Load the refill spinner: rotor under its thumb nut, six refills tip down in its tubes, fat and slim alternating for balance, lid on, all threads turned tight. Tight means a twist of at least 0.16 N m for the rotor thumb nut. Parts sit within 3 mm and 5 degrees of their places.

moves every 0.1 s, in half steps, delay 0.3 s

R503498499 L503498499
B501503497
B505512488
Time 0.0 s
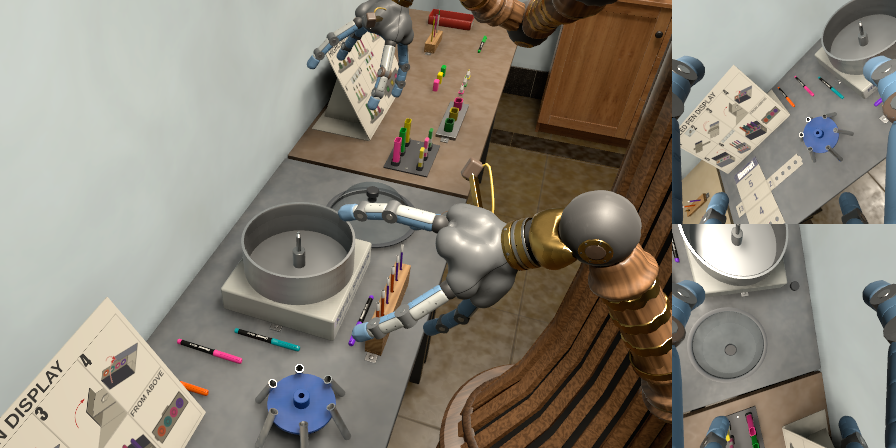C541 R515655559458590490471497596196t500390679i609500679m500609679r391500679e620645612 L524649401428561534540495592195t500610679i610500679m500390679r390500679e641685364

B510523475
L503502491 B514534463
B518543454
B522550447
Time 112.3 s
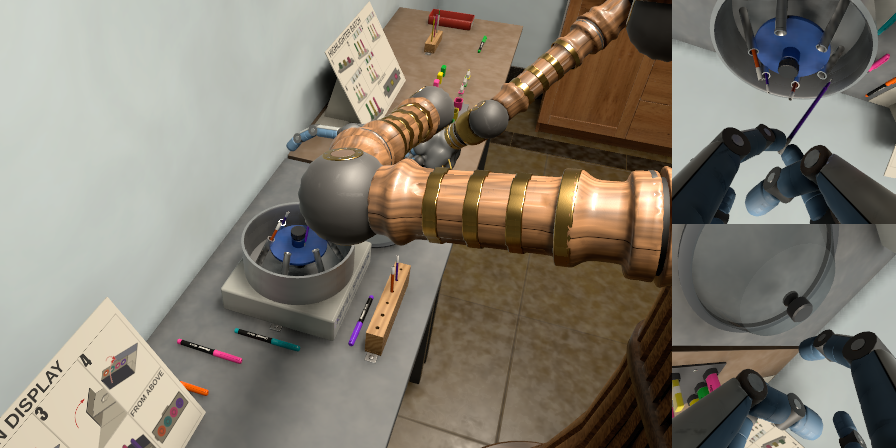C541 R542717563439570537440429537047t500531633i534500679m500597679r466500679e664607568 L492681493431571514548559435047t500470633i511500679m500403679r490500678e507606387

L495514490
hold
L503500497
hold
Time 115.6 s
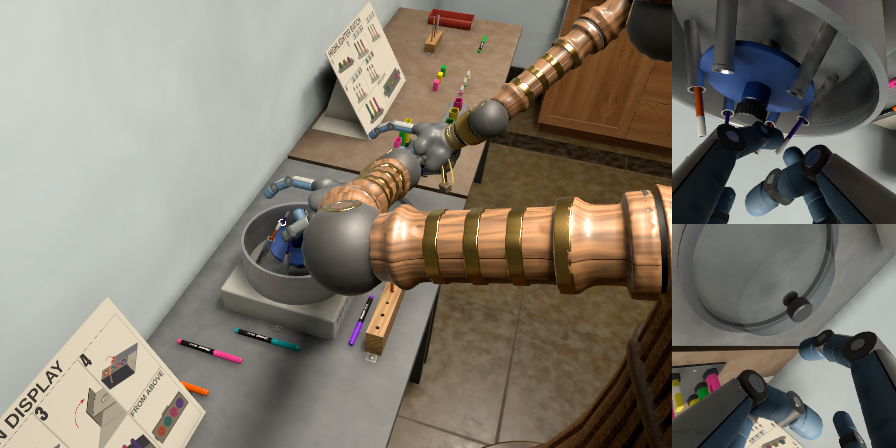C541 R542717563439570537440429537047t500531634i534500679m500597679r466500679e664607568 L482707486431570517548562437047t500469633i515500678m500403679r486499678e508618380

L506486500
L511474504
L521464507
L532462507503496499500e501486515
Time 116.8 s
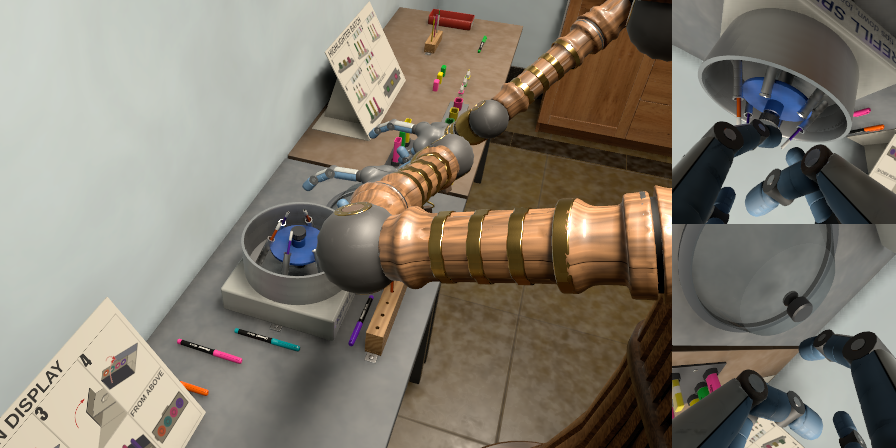C541 R542717563439570537440429537047t500531633i534500679m500597679r466500679e664607568 L508702488431570515559568456047t500469633i517500678m500403679r483500679e512623385

L591530496516478497500e550554532
L580532496514482496500e548548527
L554534496511488498500e538538518
L529538497506492500500e526528509
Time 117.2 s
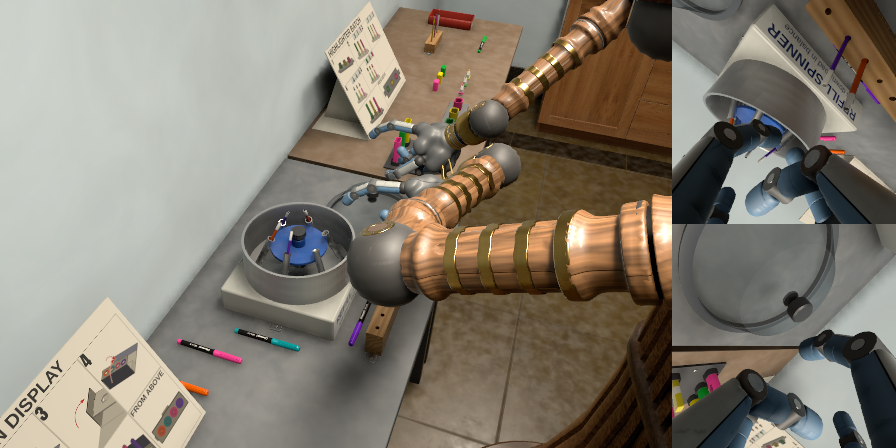C541 R542717563439570537440429537047t500531634i534500679m500597679r466500679e664607568 L530707487431571513567570477047t500469633i517500678m500403679r483500679e521636392

L509540499e519520507
L503540499e514516503
L499534497e509510499
L499526497e506508500
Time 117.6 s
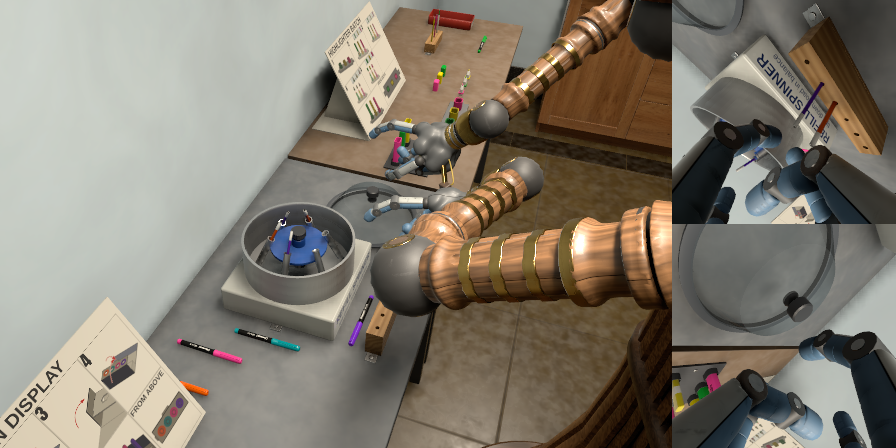C541 R542717563439570537440429537047t500531633i534500679m500597679r466500679e664607568 L540715487430571512570571488047t500470633i517500678m500403679r483500679e529645395

L501512498
hold
hold
hold
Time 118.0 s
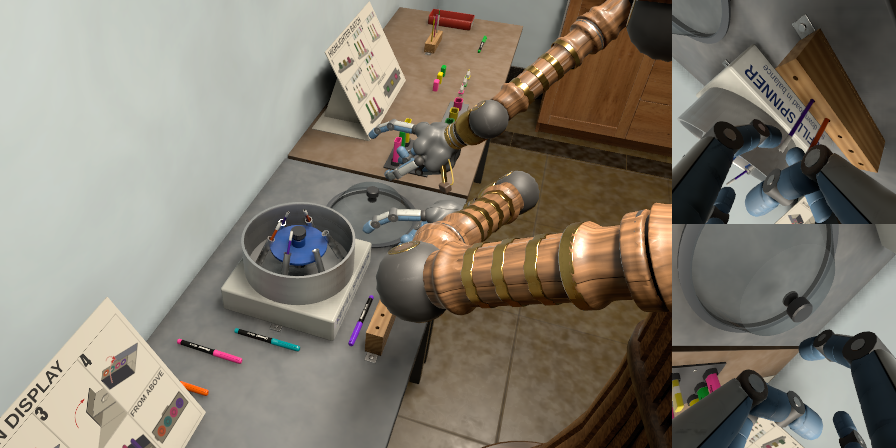C541 R542717563439570537440429537047t500531633i534500679m500597679r466500679e664607568 L539723487430571512570571488047t500469633i517500678m500403679r483500679e532648395

L501500496i497500500r503500500
hold
hold
Li497500500r503500500
Li497500500r503500499
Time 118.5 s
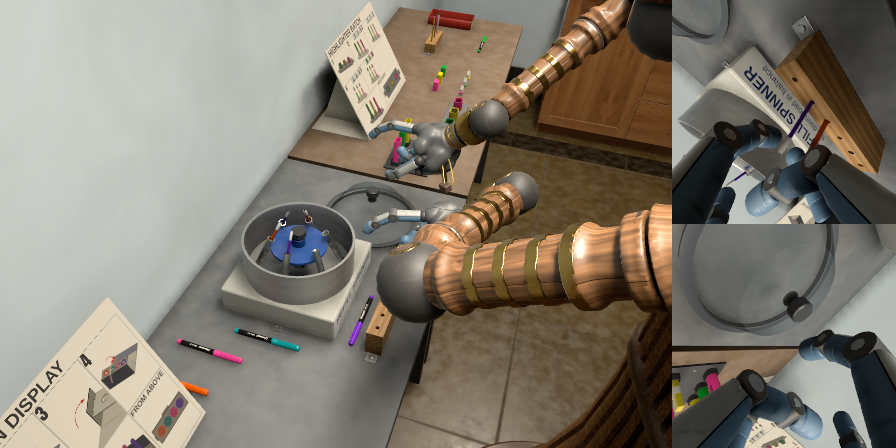C541 R542717563439570537440429537047t500531634i534500679m500597679r466500679e664607568 L539723487430571512570571488047t500469633i516500678m500403679r484500679e532648395

Lr504500499
Li496500499r505500498
Li495500498
Li494500497r505500498
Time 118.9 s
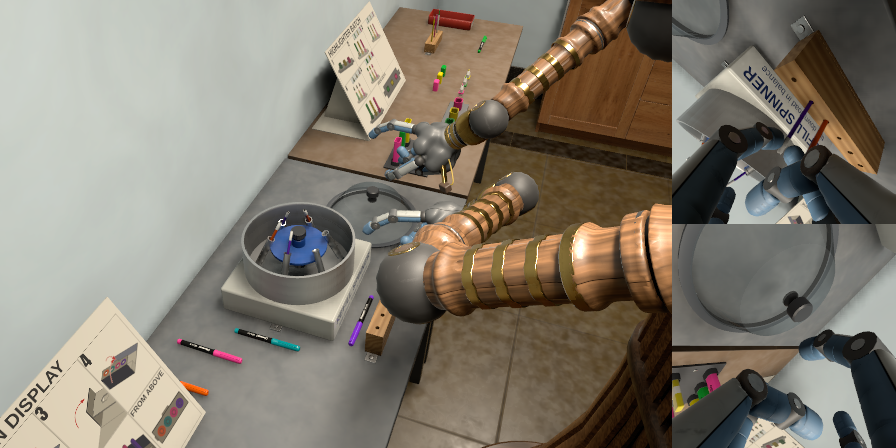C541 R542717563439570537440429537047t500531633i534500679m500597679r466500679e664607568 L539723487430571512570571488047t500470633i513500679m500403679r487500679e532648395

Li494500496r506500497
Li494500496
Li494500496r506500496
L501496498i494500497
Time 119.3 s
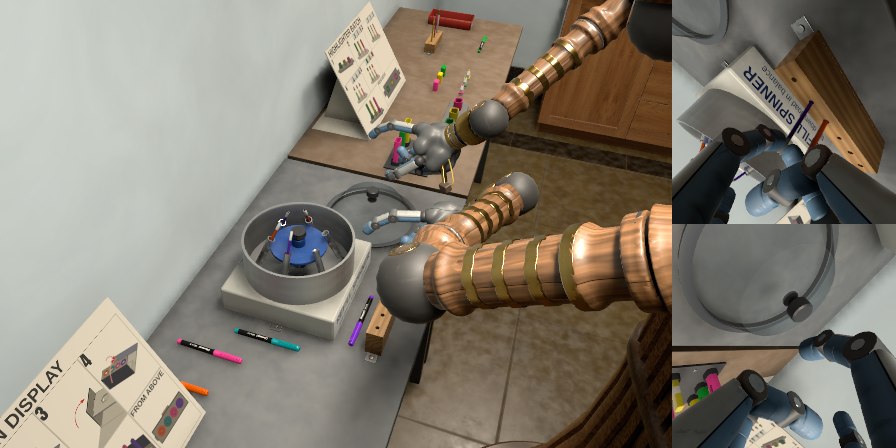C541 R542717563439570537440429537047t500531633i534500679m500597679r466500679e664607568 L539723487430571512570571488047t500469633i511500679m500403679r489500678e532648395

L501484498r506500496
L501470498
L503448499e488480504
L503428497e481472506
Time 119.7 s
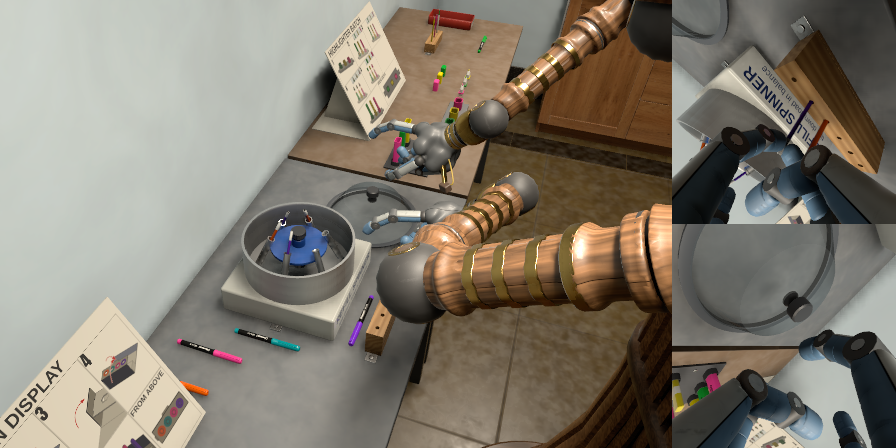C541 R542717563439570537440429537047t500531634i534500679m500597679r466500679e664607568 L539723487430571512570571488047t500469633i511500678m500403679r490500678e532648395

L499416497503504497500e473466497
L494414498505508493500e465466484
L482408498506512489500e456460470
L469406498507516486500e448454454
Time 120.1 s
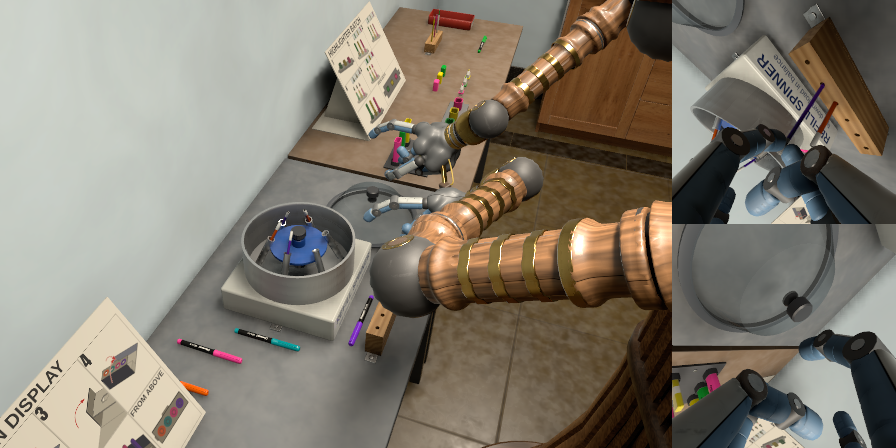C541 R542717563439570537440429537047t500531633i534500679m500597679r466500679e664607568 L539712487430571512570571488047t500470633i511500678m500403679r490500677e528644395

L446410502508520482500e446452437
L428426507508520482500e448456425
L413450508508520482500e456464421
L401468510508518484500e464474422
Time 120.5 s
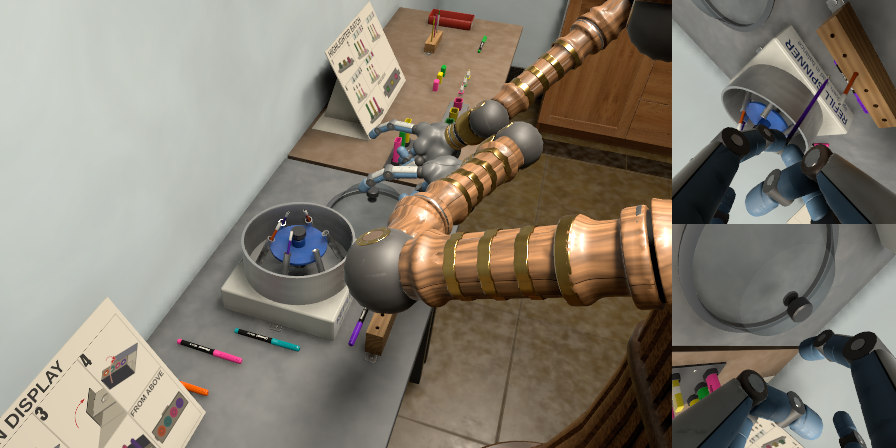C541 R542717563439570537440429537047t500531633i534500679m500597679r466500679e664607568 L536693488438575522574565484047t500469633i511500678m500403679r490500677e519635387

L395482510510518484500e474482428
L395494510509516486500e482486436
L393500509509516486500e486486449
L397502511509516486500e489488460
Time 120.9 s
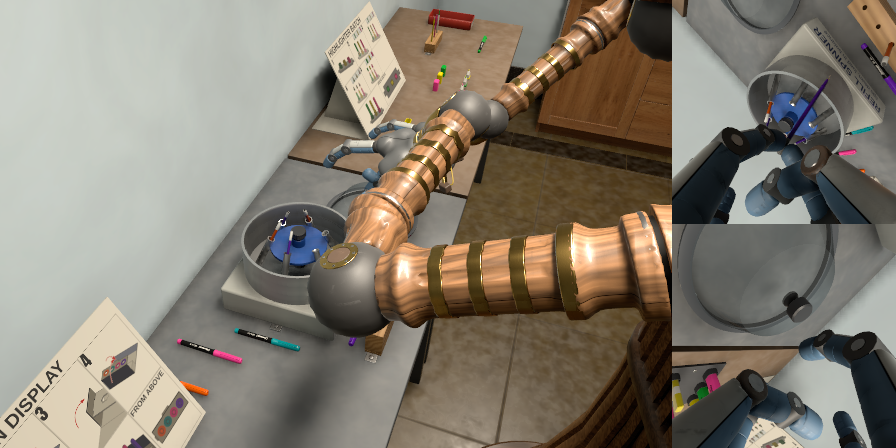C541 R542717563439570537440429537047t500531634i534500679m500597679r466500679e664607568 L517681490453581534579556476047t500469633i511500678m500403679r490500677e509627371

L410510509508514488500e494496475
L432520508507510492500e500504487
L464524506504506495500
L492526504503504497500
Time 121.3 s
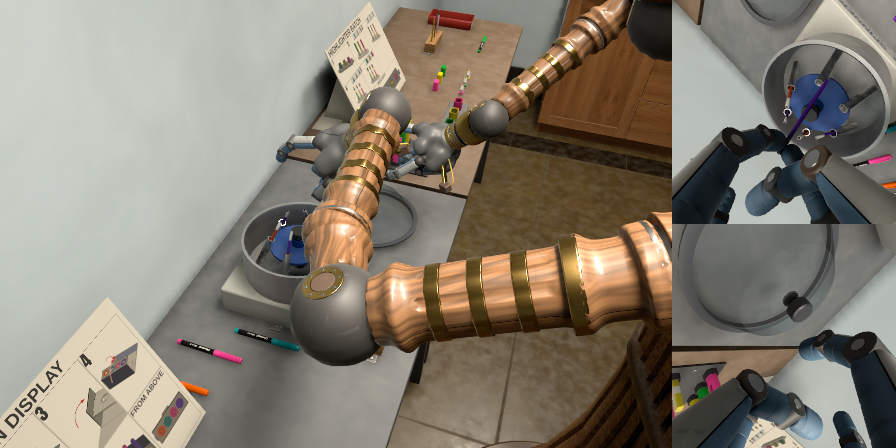C541 R542717563439570537440429537047t500531633i534500679m500597679r466500679e664607568 L495681493466583544582549469047t500470633i511500678m500403679r490500677e505624359

L504518499
hold
hold
hold
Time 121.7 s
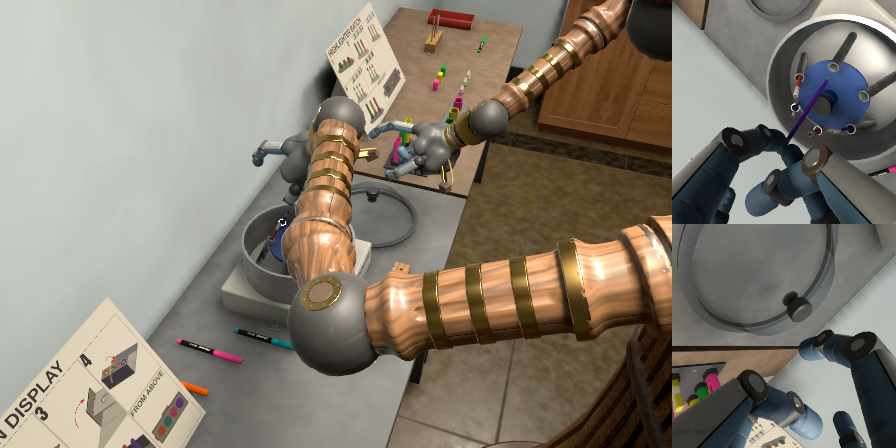C541 R542717563439570537440429537047t500531633i534500679m500597679r466500679e664607568 L486685495473584548582546466047t500469633i511500678m500403679r490500677e506625357

L507506498502498501500
L513516498504498501500
L517522500
L517526500
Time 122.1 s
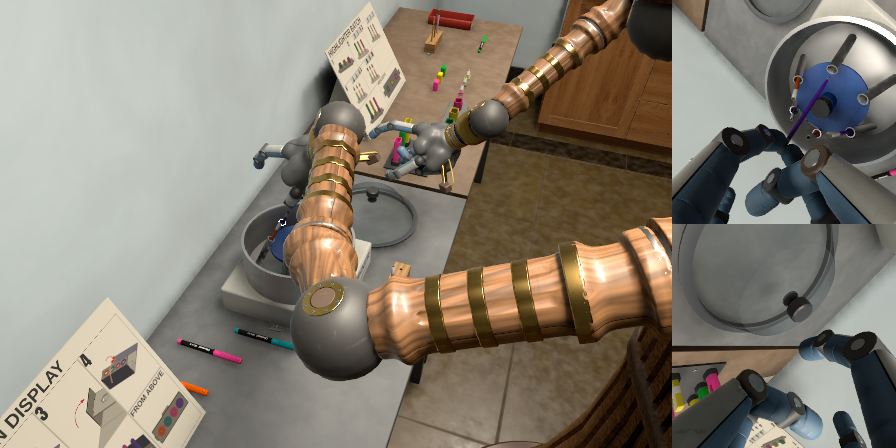C541 R542717563439570537440429537047t500531634i534500679m500597679r466500679e664607568 L486686495473583548582546466047t500469633i511500678m500403679r490500677e506626356

L521538501e510520508
L525552502e513524511
L527556503e517530512
L527552501e518530510
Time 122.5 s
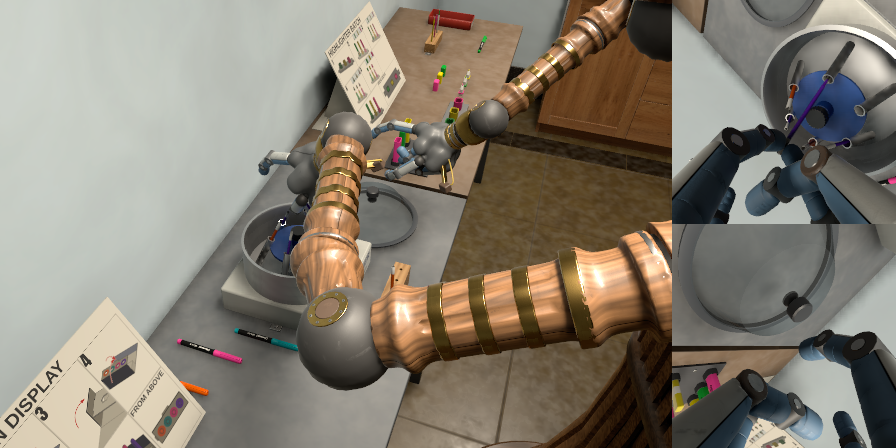C541 R542717563439570537440429537047t500531633i534500679m500597679r466500679e664607568 L488691496473582549582547468047t500470633i511500678m500403679r490500677e508630356

L522540499e514522509
L513522498
L507510498
hold
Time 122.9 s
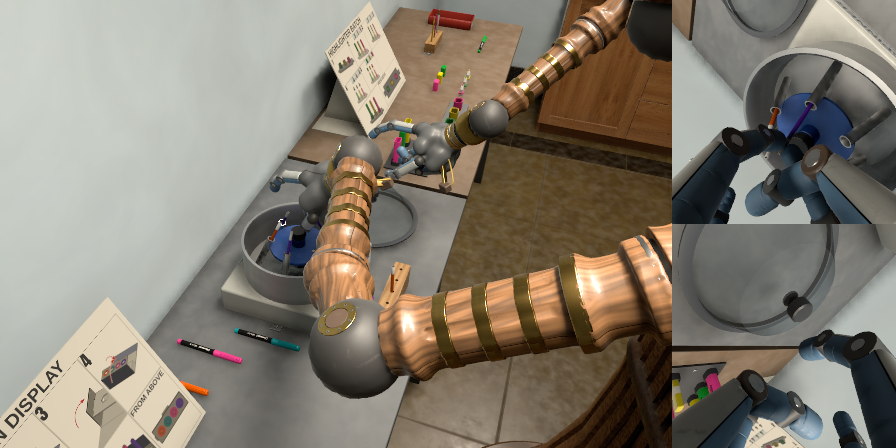C541 R542717563439570537440429537047t500531633i534500679m500597679r466500679e664607568 L494703497473583549582547467047t500469633i511500678m500403679r490500677e511636358

hold
hold
Li503500500r497500500
hold
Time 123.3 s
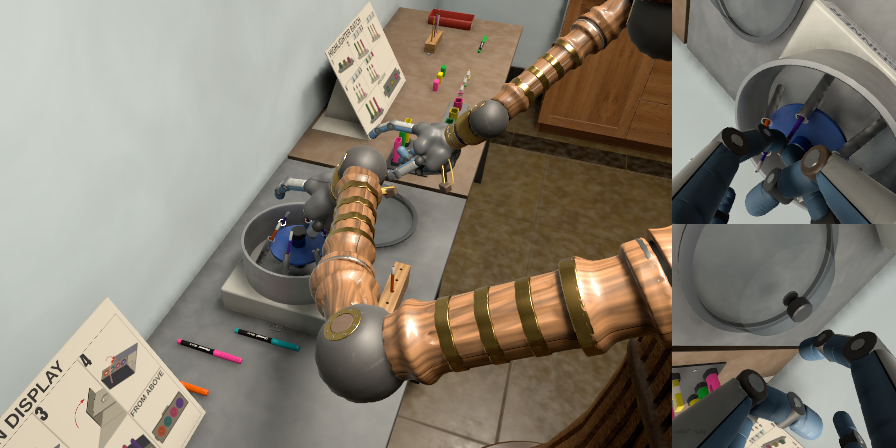C541 R542717563439570537440429537047t500531634i534500679m500597679r466500679e664607568 L495707497473582550582547468047t500469633i511500678m500403679r490500677e512638358

hold
L503498497i503500500r497500500
Li503500500r497500500
Li503500501r497500501
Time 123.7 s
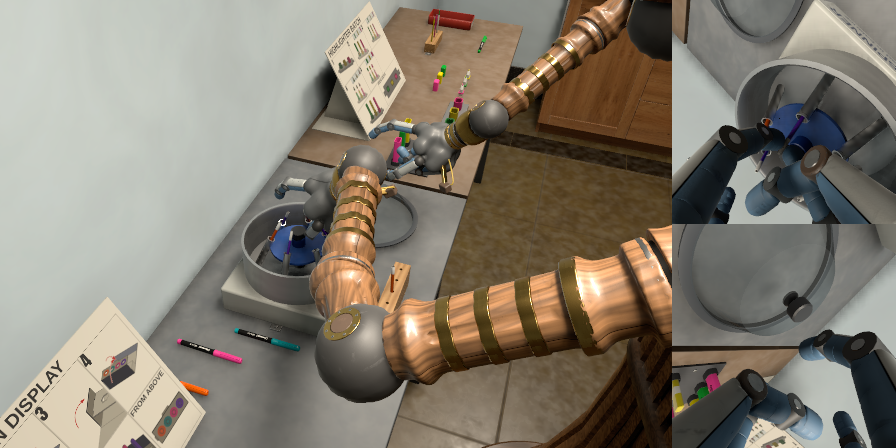C541 R542717563439570537440429537047t500531633i534500679m500597679r466500679e664607568 L495707497473582550582547468047t500470633i513500678m500403679r488500677e512638358

Lr496500502
hold
Li501500500
hold
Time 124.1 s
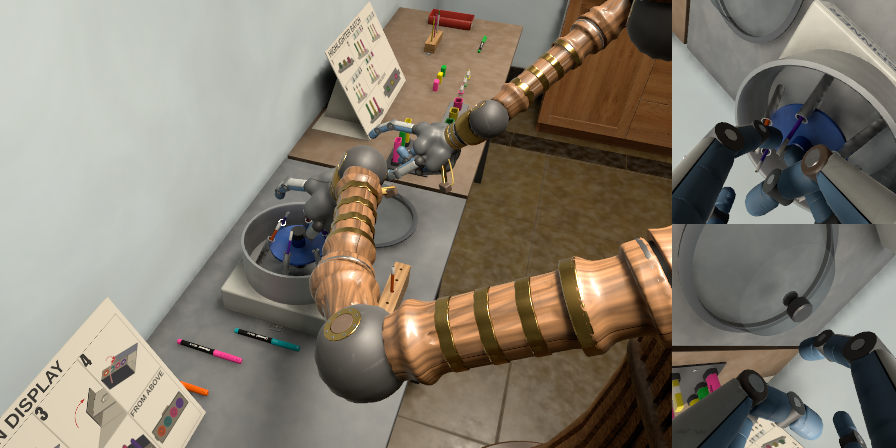C541 R542717563439570537440429537047t500531633i534500679m500597679r466500679e664607568 L495707497473582550582547468047t500470633i516500678m500403679r485500678e512638358

hold
hold
L499486496
L496474492
L496464488
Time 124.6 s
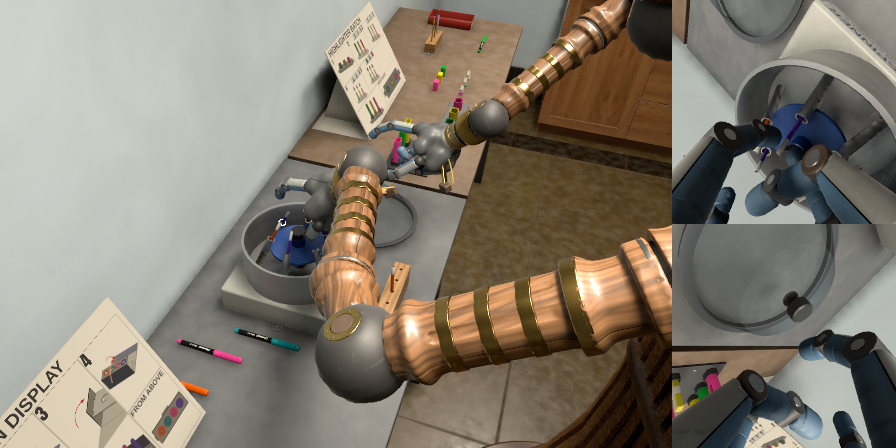C541 R542717563439570537440429537047t500531633i534500679m500597679r466500679e664607568 L495707497473582549582547468047t500469633i517500679m500403679r483500679e512638358

L501460485499500502500e487480493
L521472482498500506500e491488495
L544492477496500511500e501504496
L569506473494500517500e511518500
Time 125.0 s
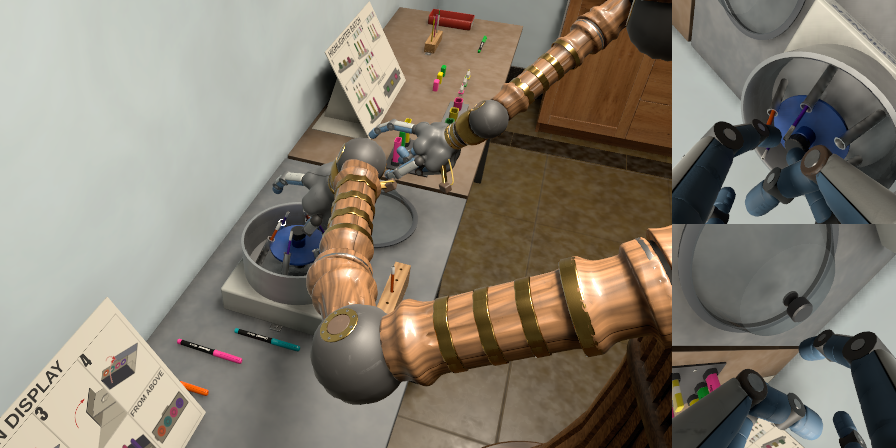C541 R542717563439570537440429537047t500531634i534500679m500597679r466500679e664607568 L494701495472582550582547468047t500469633i517500679m500403679r483500679e511637356

L586514466495500521500e515524505
L593520465494500523500e517526512
L593524465492500523500e518528521
L593528465492500523500e522530529
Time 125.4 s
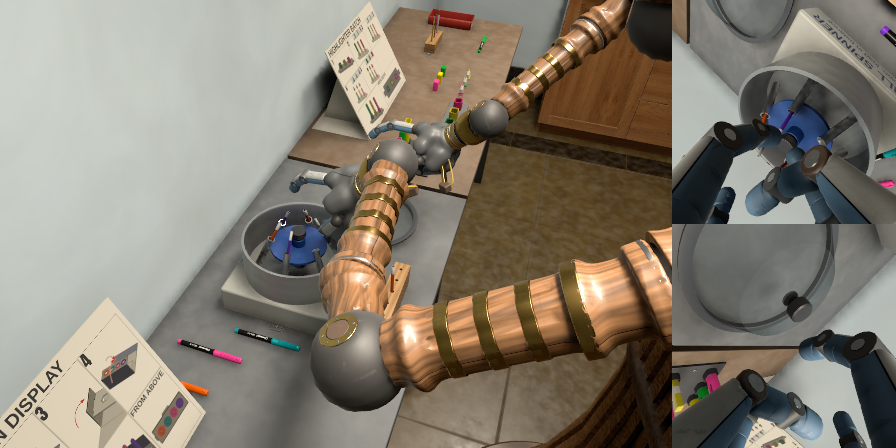C541 R542717563439570537440429537047t500531633i534500679m500597679r466500679e664607568 L505700490464581547577554466047t500470633i517500679m500403679r483500679e511637354

L590534466492500523500e524530534
L581536469493500521500e525528538
L566538474494498517500e525528536
L542538483496498511500
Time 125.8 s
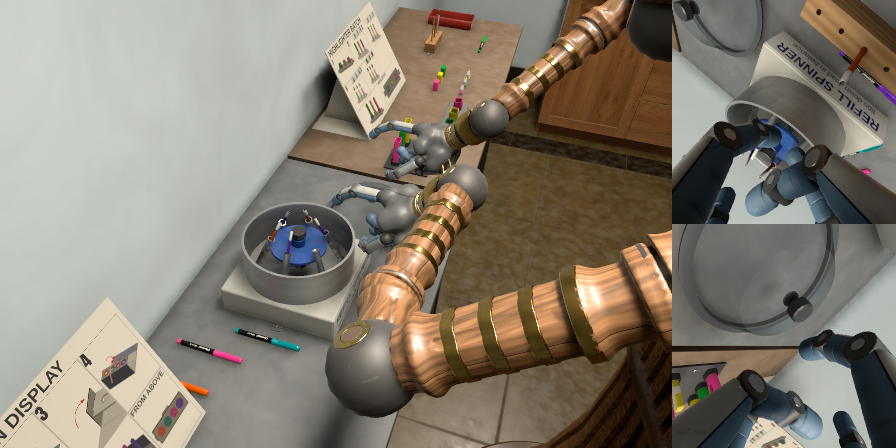C541 R542717563439570537440429537047t500531633i534500679m500597679r466500679e664607568 L525705483451575544567565463047t500469633i517500679m500403679r483500679e515643357

L520538490497500508500
L506540496
L500540500e510510508
L500532500
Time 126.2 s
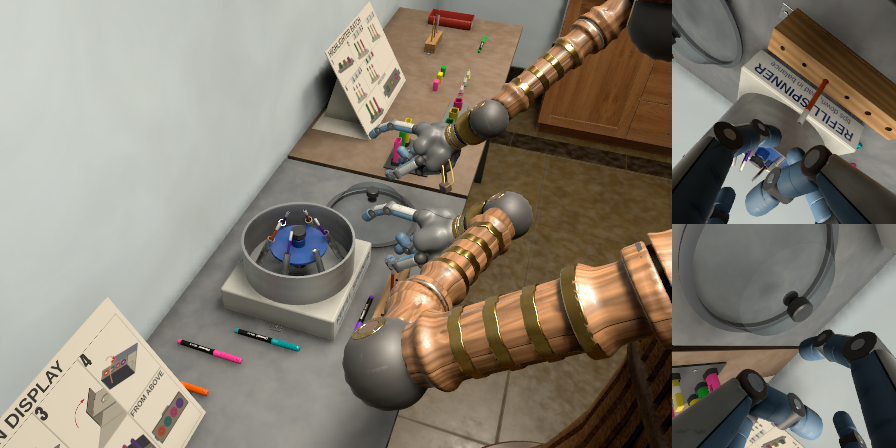C541 R542717563439570537440429537047t500531634i534500679m500597679r466500679e664607568 L536713478442571541559570461047t500469633i517500679m500403679r483500679e520649363

L501524498
L501512498
hold
hold
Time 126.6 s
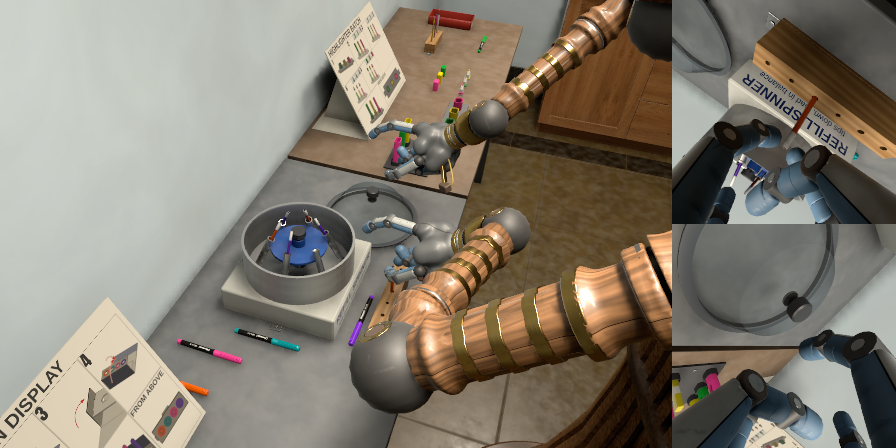C541 R542717563439570537440429537047t500531633i534500679m500597679r466500679e664607568 L536721478442571540558571460047t500470633i517500679m500403679r483500679e522652363

L501498498
Li497500500r503500500
hold
hold
Li497500500r503500500
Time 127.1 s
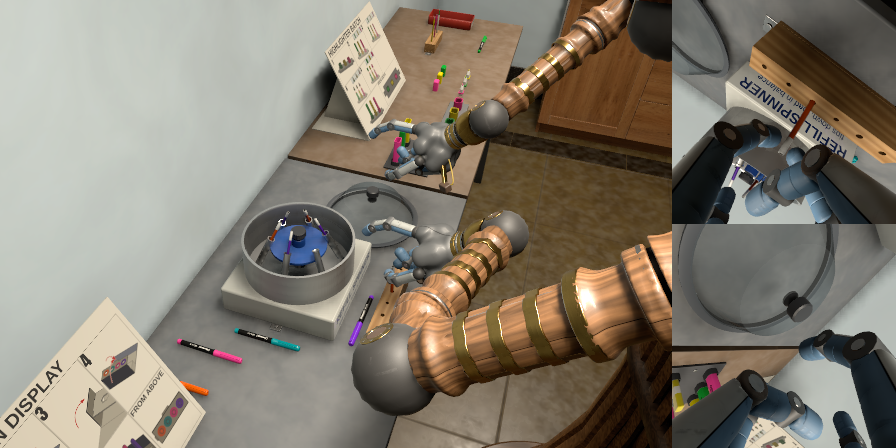C541 R542717563439570537440429537047t500531633i534500679m500597679r466500679e664607568 L536723479442571541559571460047t500469633i517500679m500403679r483500679e523652363

Li497500500r503500499
Li497500499r504500499
Li495500498r505500498
Li495500498
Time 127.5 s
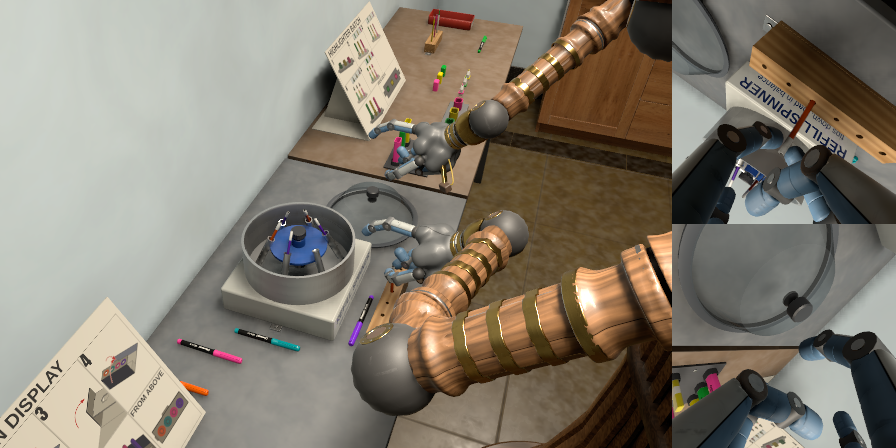C541 R542717563439570537440429537047t500531634i534500679m500597679r466500679e664607568 L536723479442571540559571460047t500469633i514500679m500403679r486500679e523652363

Lr505500498
Li495500497r505499497
Li494500497r506499497
Lr506499496
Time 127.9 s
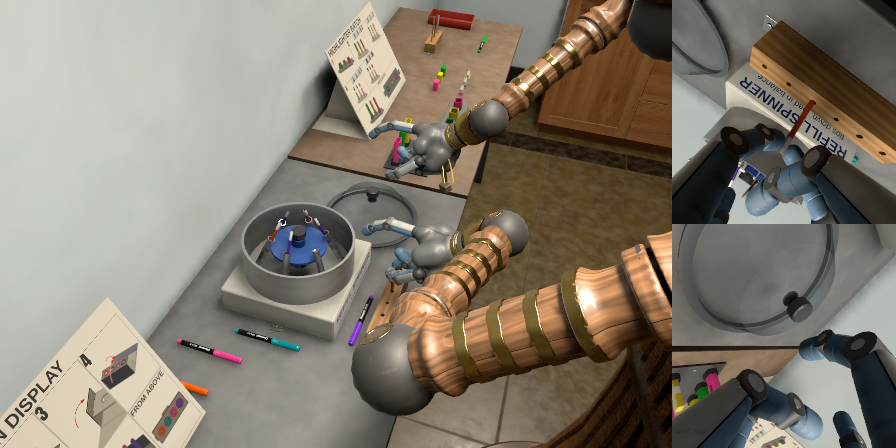C541 R542717563439570537440429537047t500531633i534500679m500597679r466500679e664607568 L536723479442571540559571460047t500470633i512500679m500403679r488500679e523652363

Li494501496
L503496499
L503486499
L503472499
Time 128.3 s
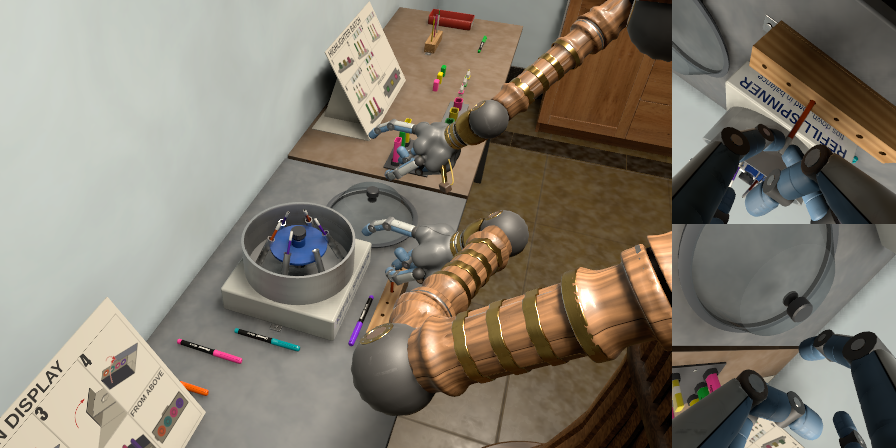C541 R542717563439570537440429537047t500531633i534500679m500597679r466500679e664607568 L536723479442571540559571460047t500469633i511500679m500403679r489500678e523652363

L501450496e487482506
L501430496498500499500e480472510
L500416500497500497500e480470514
L496410501493500495500e480468516
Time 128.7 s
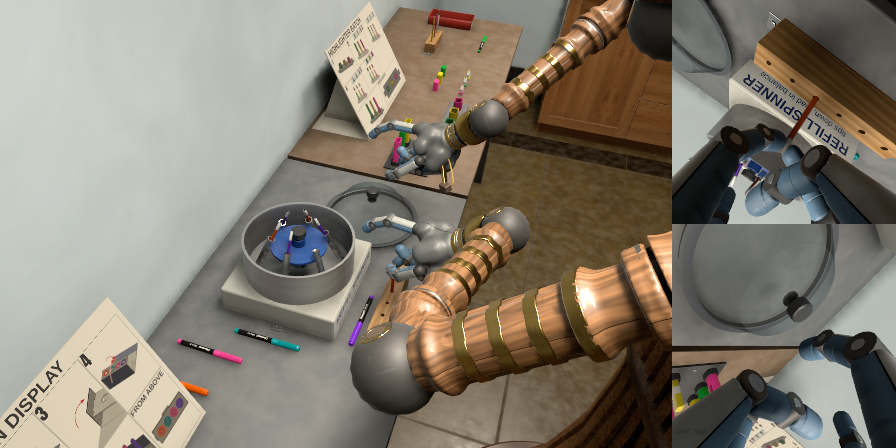C541 R542717563439570537440429537047t500531634i534500679m500597679r466500679e664607568 L536720479442571541559571460047t500469633i511500678m500403679r489500678e522652363

L485406505490500492500e478460522
L471404511486500491500e474452525
L452414517485500488500e474448525
L435428524483500488500e476446526
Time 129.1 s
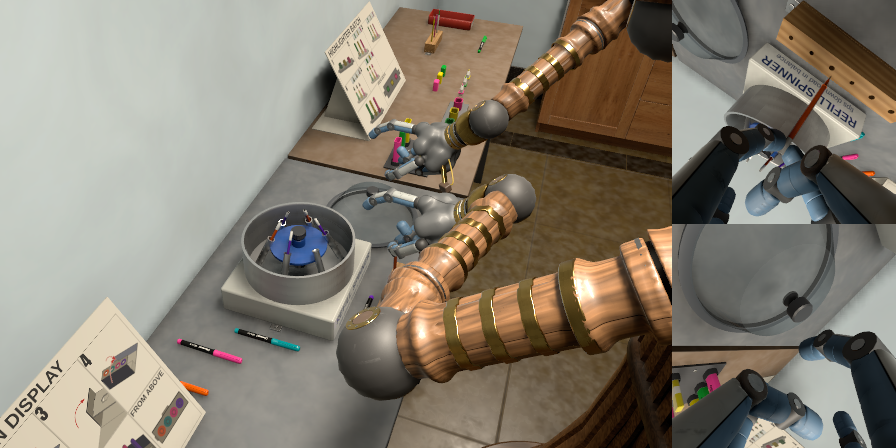C541 R542717563439570537440429537047t500531633i534500679m500597679r466500679e664607568 L535703479444573539560568458047t500470633i511500678m500403679r489500678e518645365

L418448529485498488500e479450524
L410466532487500489500e482454521
L406484533489500490500e488462523
L404492532490500492500e491466525
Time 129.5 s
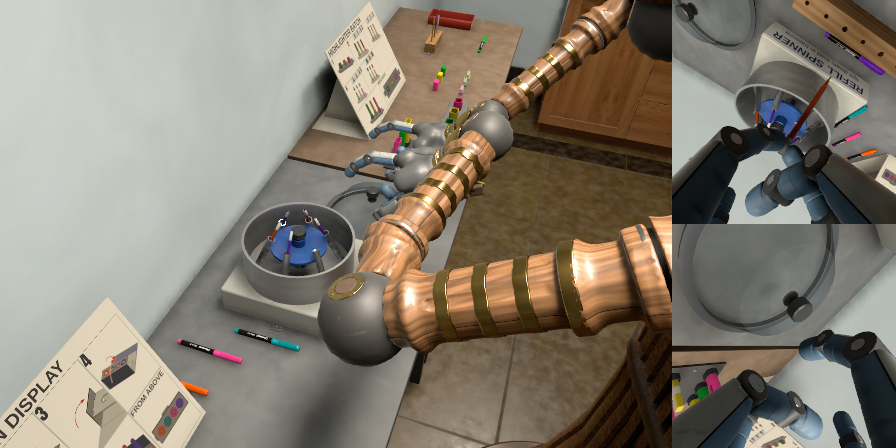C541 R542717563439570537440429537047t500531633i534500679m500597679r466500679e664607568 L525685482450581530565558451047t500469633i511500678m500403679r489500678e512634369

L404498532490500492500e495468532
L407500531490500492500e498470535
L419508525492500493500e503478535
L440520515493500495500e505488527
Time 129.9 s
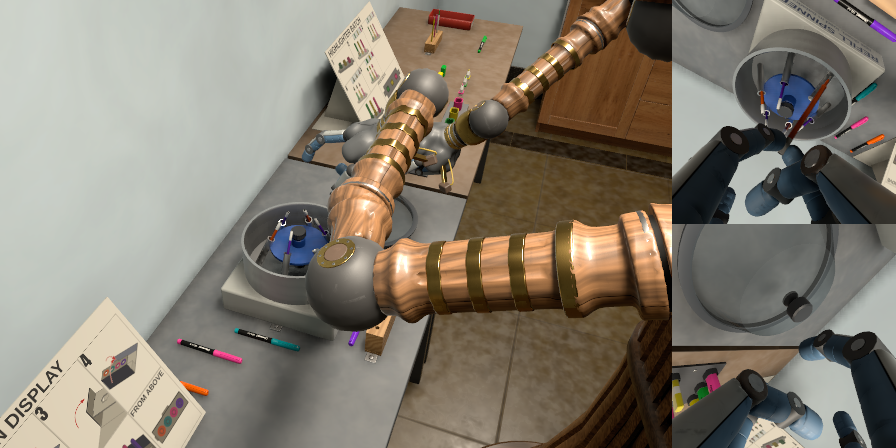C541 R542717563439570537440429537047t500531634i534500679m500597679r466500679e664607568 L505681490457588521570547446047t500469633i511500678m500403679r489500678e509625374

L467524503
L489524494500502500500
L501514492
hold
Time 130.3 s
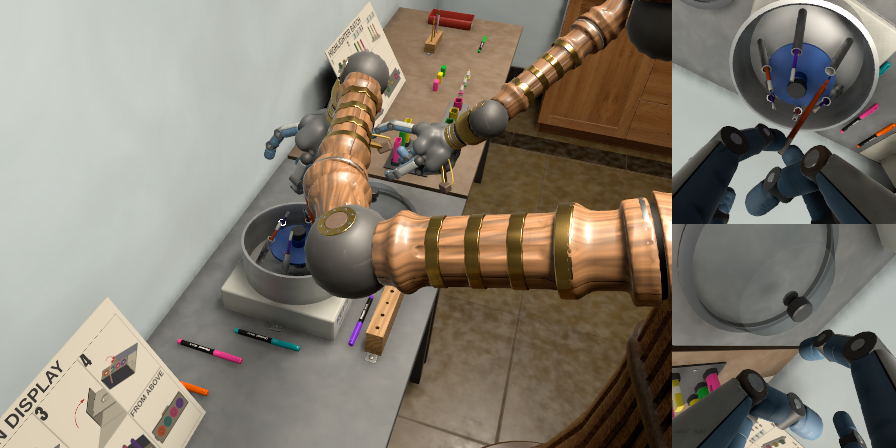C541 R542717563439570537440429537047t500531633i534500679m500597679r466500679e664607568 L487683496463592514573538443047t500470633i511500678m500403679r489500678e509620381

hold
hold
L503504497503498499500
L505508493505496498500
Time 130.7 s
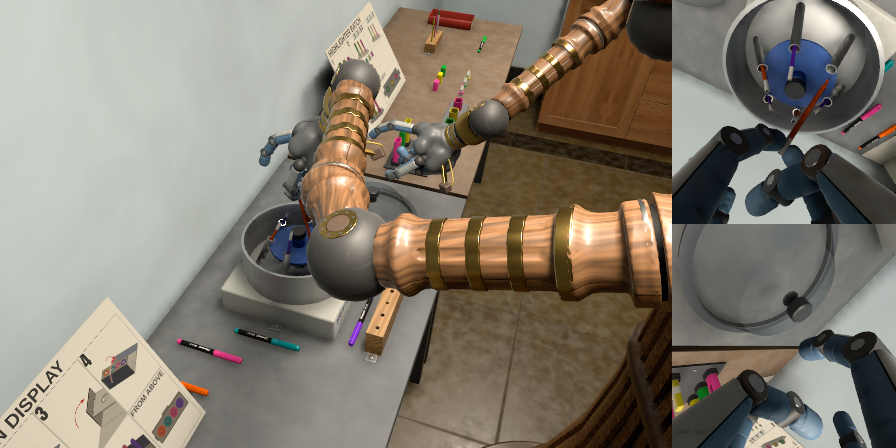C541 R542717563439570537440429537047t500531633i534500679m500597679r466500679e664607568 L486686495464592514572538442047t500469633i511500678m500403679r489500678e509622380

L507514492
L508520490503500499500
L511526487
L512530485
